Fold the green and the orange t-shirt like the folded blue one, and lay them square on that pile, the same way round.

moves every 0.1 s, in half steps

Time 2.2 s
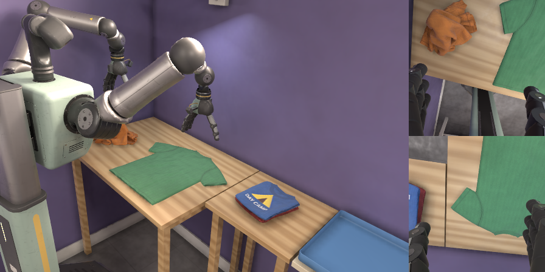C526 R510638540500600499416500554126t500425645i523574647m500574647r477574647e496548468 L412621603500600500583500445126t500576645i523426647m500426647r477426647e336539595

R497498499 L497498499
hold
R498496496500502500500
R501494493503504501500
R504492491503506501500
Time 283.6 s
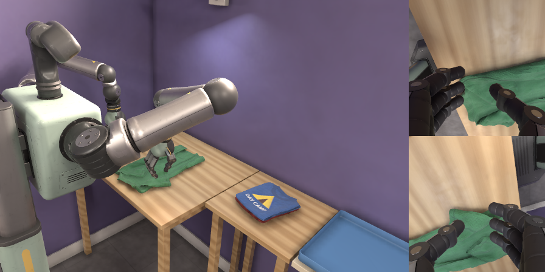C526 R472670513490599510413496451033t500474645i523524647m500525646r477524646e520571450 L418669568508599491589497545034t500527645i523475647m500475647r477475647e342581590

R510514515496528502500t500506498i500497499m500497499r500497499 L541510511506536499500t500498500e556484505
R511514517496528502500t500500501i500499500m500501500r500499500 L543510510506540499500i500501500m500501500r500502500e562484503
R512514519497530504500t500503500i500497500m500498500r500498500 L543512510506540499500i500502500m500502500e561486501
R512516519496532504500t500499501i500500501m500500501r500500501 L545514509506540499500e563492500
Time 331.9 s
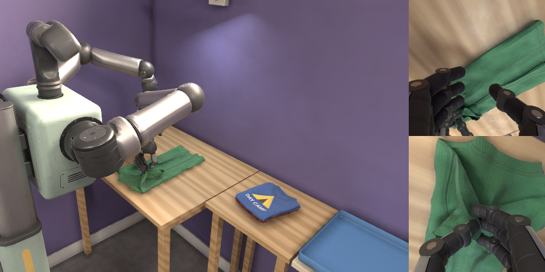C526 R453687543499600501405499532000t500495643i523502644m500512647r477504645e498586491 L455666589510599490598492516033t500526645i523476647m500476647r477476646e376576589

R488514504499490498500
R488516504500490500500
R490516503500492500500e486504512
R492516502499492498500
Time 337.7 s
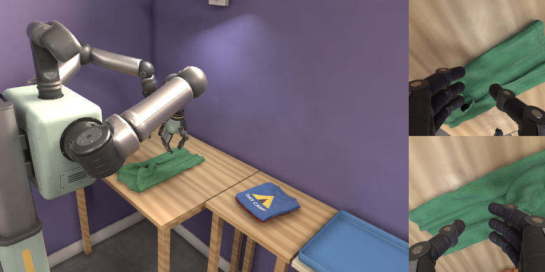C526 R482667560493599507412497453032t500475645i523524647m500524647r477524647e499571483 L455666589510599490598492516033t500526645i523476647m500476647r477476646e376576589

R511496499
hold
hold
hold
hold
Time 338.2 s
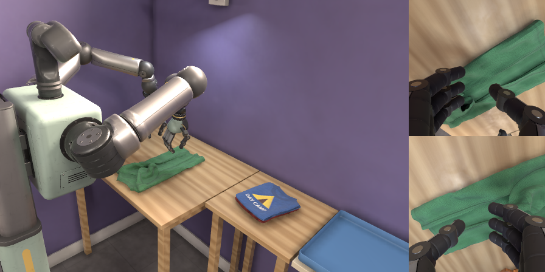C526 R484667560493599507413498451032t500475645i523524647m500524647r477524647e499571483 L455666589510599490598492516033t500526645i523476647m500476647r477476646e376576589

B502503500
B508513500
B517527499
B524538499
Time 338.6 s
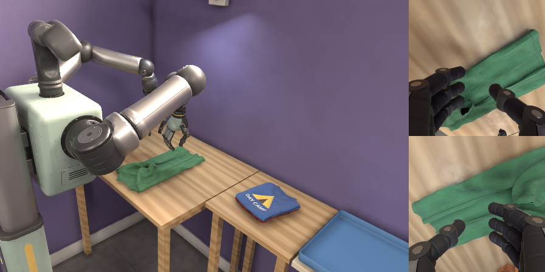C526 R483666567493599508412498452032t500475645i523524647m500524647r477524647e497571490 L454665596510599491598492516033t500526645i523476647m500476647r477476646e375576596

B528544499
B528545499
B526541499
B519530499
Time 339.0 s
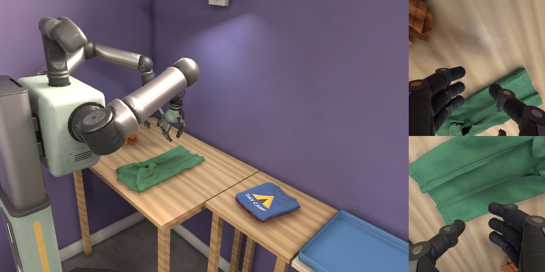C526 R477667591493600507412497452032t500475645i523524647m500524647r477524647e493571511 L449666620510599490598492516033t500526645i523476647m500476647r477476646e371576618

B511517499
hold
hold
hold
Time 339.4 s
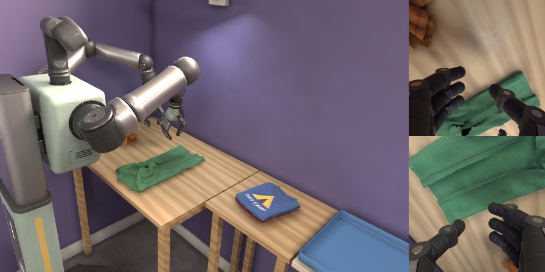C526 R478667592493599508412498452032t500475645i523524647m500524647r477524647e493571515 L449665620510599491598492515033t500526645i523476647m500476647r477476646e370576623

hold
hold
hold
hold
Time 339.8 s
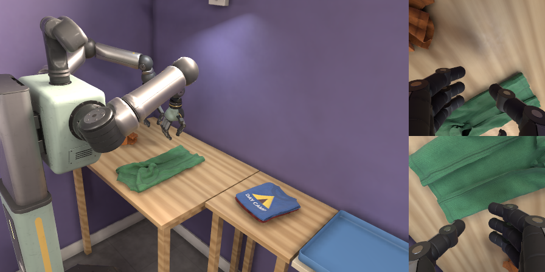C526 R477667593493600507412498452032t500475645i523524647m500524647r477524647e492571516 L449666622510599490598492516033t500526645i523476647m500476647r477476646e370576623

hold
hold
hold
R504500498 L504502498500498500500
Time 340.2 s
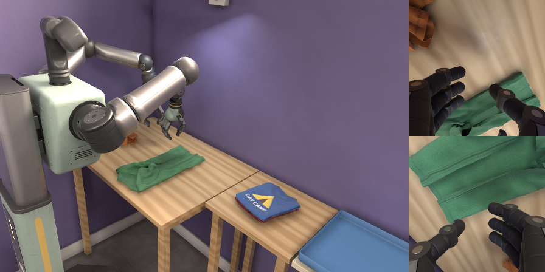C526 R477667592493599507412498452032t500475645i523524647m500524647r477524647e492571516 L449666621510599490598492516033t500526645i523476647m500476647r477476646e370576623

R507504496500498500500 L509504496500496500500
R515508495500496500500 L516506492501494502500
R523510493498496501500 L524510490500490504500
R531512491498494501500 L532514488500486504500
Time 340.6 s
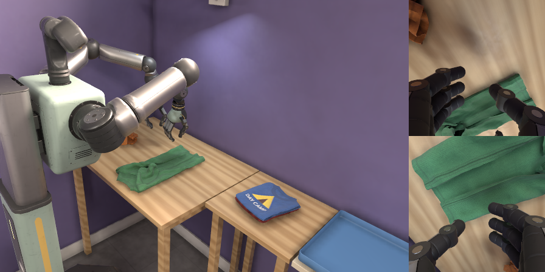C526 R481669592493600506414497450032t500475645i523524647m500524647r477524647e493572516 L453668620508599490597494522033t500526645i523476647m500476647r477476646e374577622

R537516493500494500500 L537518488500484504500
R541518493500492500500 L541520488500482504500
R543520492498492501500 L545522487500480504500
R545522491498492501500 L547522486500478504500
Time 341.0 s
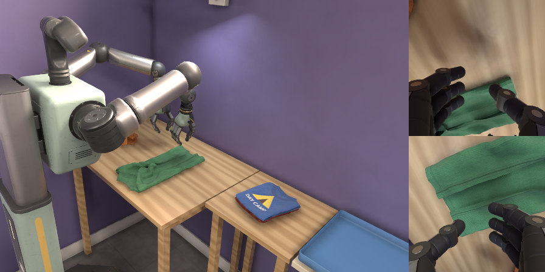C526 R490674591492600505417496445032t500475645i523524647m500524647r477524647e494575515 L463673618506599491593498535033t500526645i523476647m500476647r477476646e385580620

R547522490498490501500t500499500m500501500r500501500 L548524485500478504500
R549522491497490499500 L550524484500478504500
R547522492497490499500 L550524484500478504500
R545522491498490501500e504534509 L548522485500478504500
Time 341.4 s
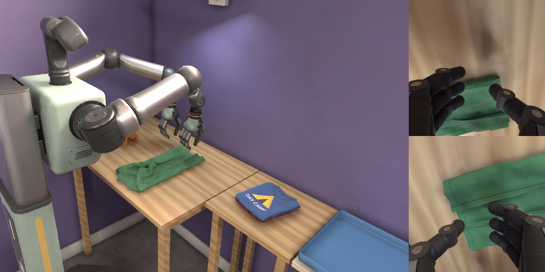C526 R501679590491600502421494439033t500474645i523524647m500525647r477524647e495578517 L474679616503600491586502551033t500526645i523476647m500476647r477476646e398585614

R545520491500492500500e505538511 L545522487500480504500
R540518491500492500500e503534510 L541520488500482504500
R536516491497492499500e497532513 L537518488500482504500
R529514495e493532517 L530514489499484503500
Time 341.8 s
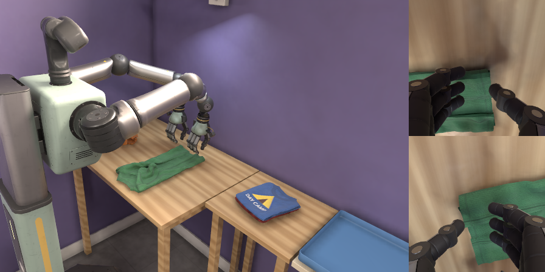C526 R510683588490600501425493434033t500474645i523524647m500525647r477525647e496585518 L483683613501600490578506562033t500526645i523476647m500476647r477476646e410590607

R522510496500496500500i500501500e494526514 L525512492501488502500t500501500i500499500m500499500r500499500
R516506496500496500500e495522512 L517508494501492502500
R511504495e493522513 L511504495
Re494516510 L503502496500498500500
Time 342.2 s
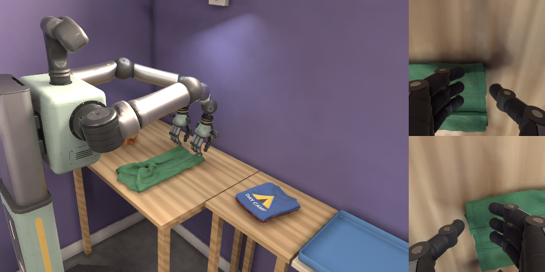C526 R513685588490599500426493433033t500474645i523525647m500525647r477525647e496589519 L487685613500600490575506566034t500527645i523475647m500475647r477475646e416593602

hold
hold
hold
hold
R496500497
